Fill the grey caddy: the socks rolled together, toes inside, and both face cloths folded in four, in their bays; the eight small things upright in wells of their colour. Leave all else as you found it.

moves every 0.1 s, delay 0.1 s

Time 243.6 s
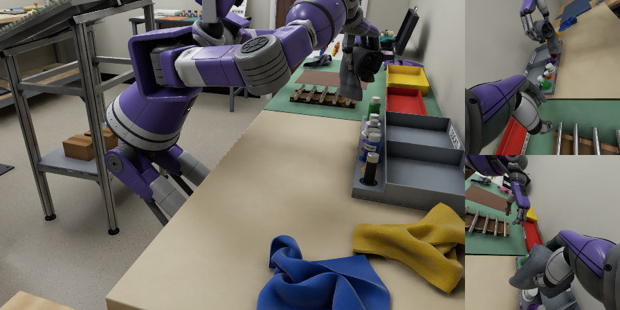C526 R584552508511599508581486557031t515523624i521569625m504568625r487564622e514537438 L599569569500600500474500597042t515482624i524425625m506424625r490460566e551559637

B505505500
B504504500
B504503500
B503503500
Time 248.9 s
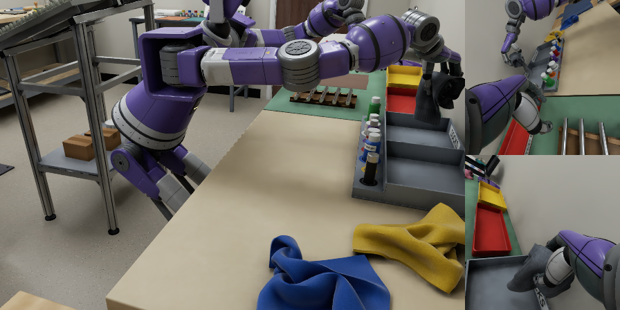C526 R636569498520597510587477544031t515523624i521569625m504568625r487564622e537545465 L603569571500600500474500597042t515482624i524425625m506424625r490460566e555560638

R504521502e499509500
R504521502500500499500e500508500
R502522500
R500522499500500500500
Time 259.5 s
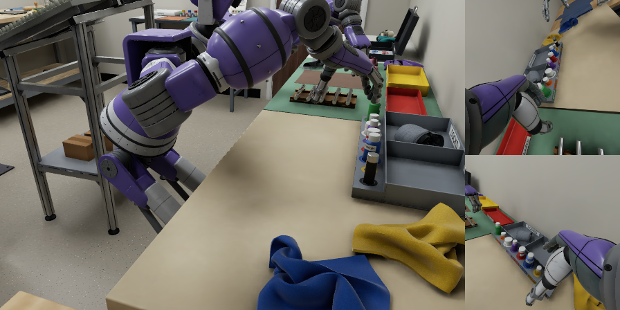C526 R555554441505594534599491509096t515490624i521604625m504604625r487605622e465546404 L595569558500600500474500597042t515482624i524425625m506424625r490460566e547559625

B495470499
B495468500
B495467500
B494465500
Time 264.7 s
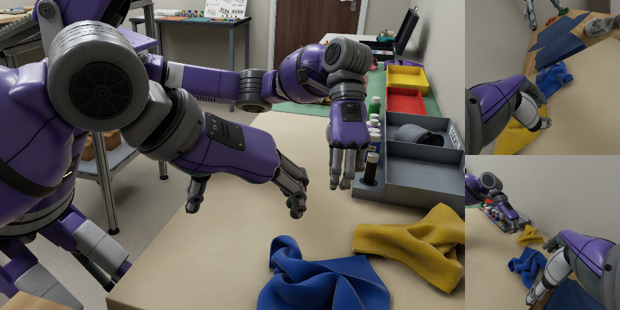C526 R501554343505594534599491509096t515490624i521604625m504604625r487605622e410546307 L546580399499600498507502600029t515475624i524431625m506431625r490460566e512563478

L504509456499507499500
L504510457499507499500
L504514459500507499500
L504521465500506499500
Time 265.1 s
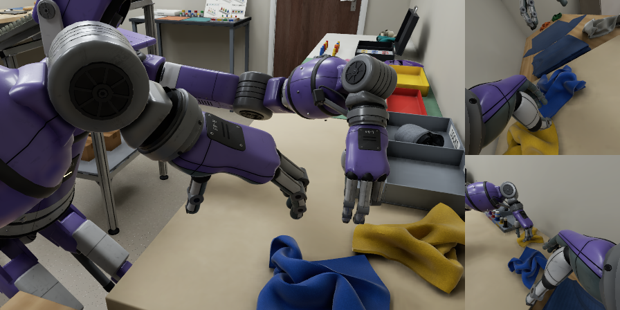C526 R501554343505594534599491509096t515490624i521604625m504604625r487605622e410546307 L548584380499600498518503598029t515475624i524431625m506431625r490460566e511559457

L504526474499505499500
L503527485
L502523494500501499500e496501491
L502518498e498501497
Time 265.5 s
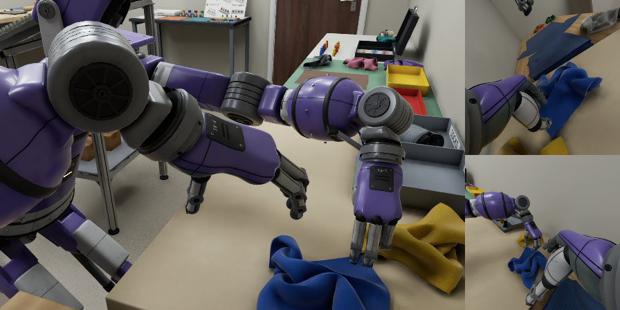C526 R501554343505594534599491509096t515490624i521604625m504604625r487605622e410546307 L549596368499600497525503597029t515475624i524431625m506431625r490460566e505556440

L501511499e500502500
hold
hold
hold
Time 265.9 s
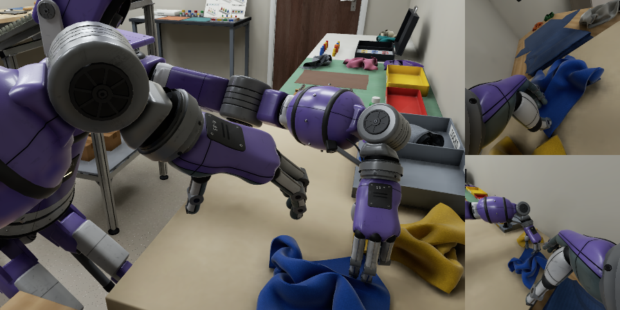C526 R501554343505594534599491509096t515490624i521604625m504604625r487605622e410546307 L549600367500600498526502597029t515475624i524431625m506431625r490460566e505557440

hold
L500501500
L500503500
L500503500
L500503500
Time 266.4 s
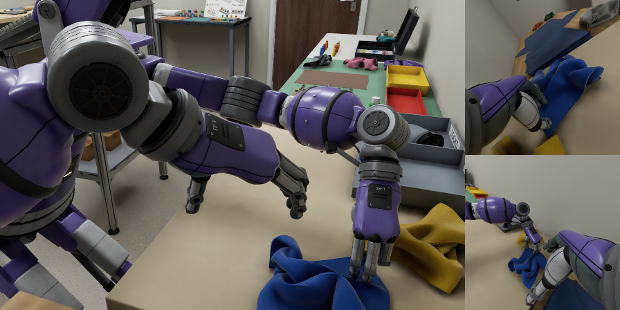C526 R501554343505594534599491509096t515490624i521604625m504604625r487605622e410546307 L549601367500600498525503597029t515475624i524431625m506431625r490460566e505557440

L500503500
L500503500
L500503500
L500503500
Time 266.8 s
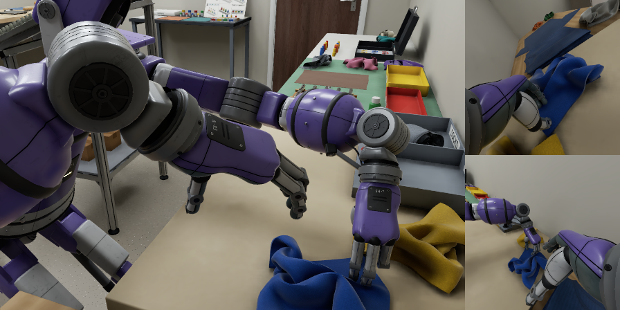C526 R501554343505594534599491509096t515490624i521604625m504604625r487605622e410546307 L549602367500600498525503597029t515475624i524431625m506431625r490460566e505558440

L500503500
L500503500
L500503500m500500501
Lt499501500
L500503500
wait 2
Lt500496500i500504500m500505500
L500504500
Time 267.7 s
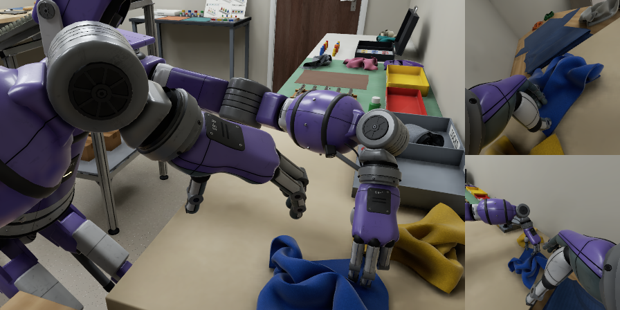C526 R500554343505594534599491509096t515490624i521604625m504604625r487605622e410546307 L549603367500600498525502597029t515475624i524431625m506431625r490460566e505558440

Lt500495500i500505500m500506500
L500503500t500496500i500505500m500505500
Lt500496500i500505500m500505500
Lt500496500i500505500m500505500
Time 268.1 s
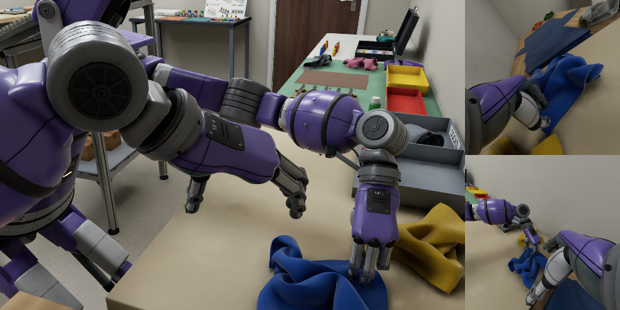C526 R500554343505594534599491509096t515490624i521604625m504604625r487605622e410546307 L549603367500600498525502597018t515471624i524437625m506439625r490460566e505558440

Lt500495500i500505500m500505500
Lt500495500i500505500m500505500
Lt500495500i500505500m500505500
Lt500494500i500506500m500506500
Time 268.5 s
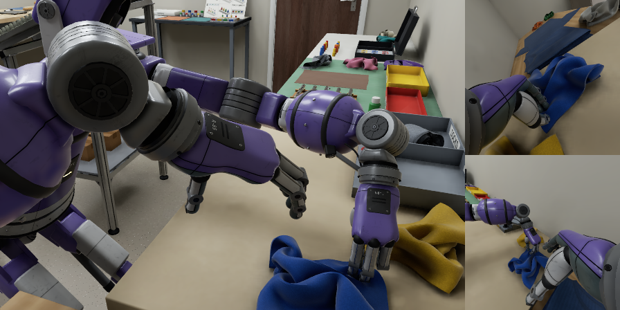C526 R500554343505594534599491509096t515490624i521604625m504604625r487605622e410546307 L549603367500600497526503597008t515467625i524443626m506444626r490460566e505558440

Lt501493500i500506500m500506500
Lt501492499i500506499m500507499
Lt501494498i500503499m500503498
Lt502483494i498508497m499509495r500500499
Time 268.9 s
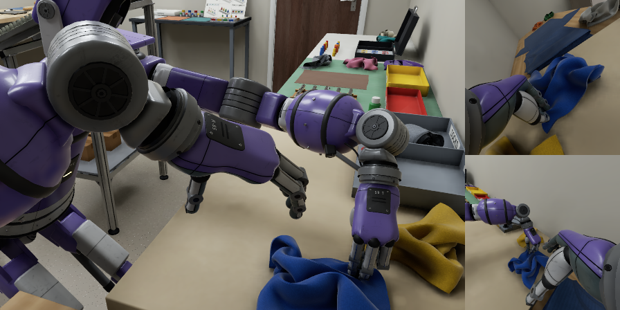C526 R500554343505594534599491509096t515490624i521604625m504604625r487605622e410546307 L549602367500600497526503597002t514465626i524449626m507447627r490460566e505558440

Lt503473489i496512495m498514492r500500497
L501503501t504466485i495515493m498517491
Lr500500497
Lr500500497
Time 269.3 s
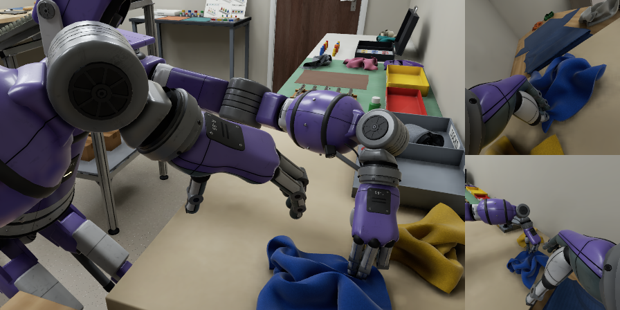C526 R500554343505594534599491509096t515490624i521604625m504604625r487605622e410546307 L549603367500600497526503597000t515464625i524449626m508449626r490460563e505558440

hold
Lr500500497
L500504500
Lr500499497
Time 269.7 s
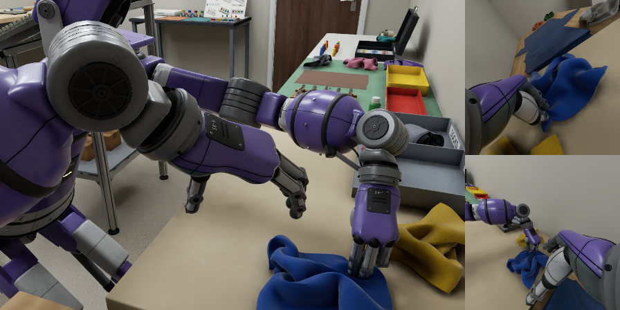C526 R500554343505594534599491509096t515490624i521604625m504604625r487605622e410546307 L549603367500600497526503597000t514463625i524449626m506449626r490460559e505558440

Lt505468486
Lr500499498
L501503500r500499499
Lr500499499
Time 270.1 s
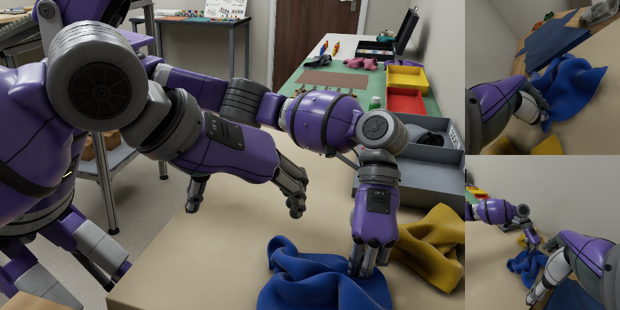C526 R500554343505594534599491509096t515490624i521604625m504604625r487605622e410546307 L549603367500600497525503597000t514463625i524449626m506449626r490458557e505558440

Lr500499499
Lr500499499
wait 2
L499498500
L498495501500499500500
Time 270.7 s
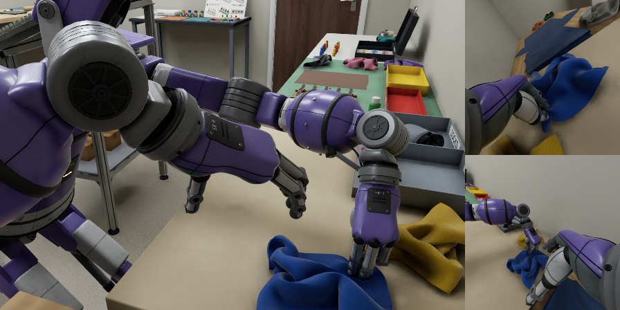C526 R500554343505594534599491509096t515490624i521604625m504604625r487605622e410546307 L549603367500600497525503597000t514463625i524449626m506449626r490457555e505558440

L497490502
L495484503499498501500
L493477505499497501500
L491475508498496500500
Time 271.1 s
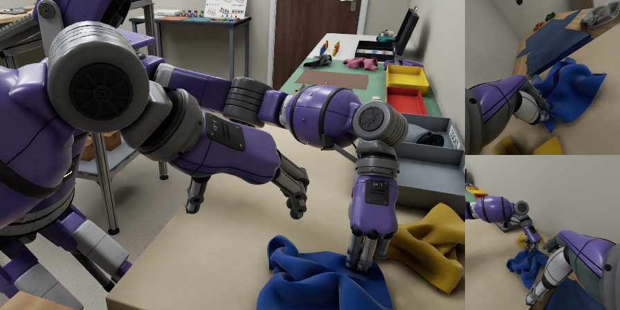C526 R501554343505594535599491509096t515490624i521604625m504604625r487605622e410546307 L548598368499600497524503597000t514463625i524449626m506449626r490457555e507559445

L490473510497494500500
L489474512497493501500
L488474514497492501500
L487474515496491501500e506499532
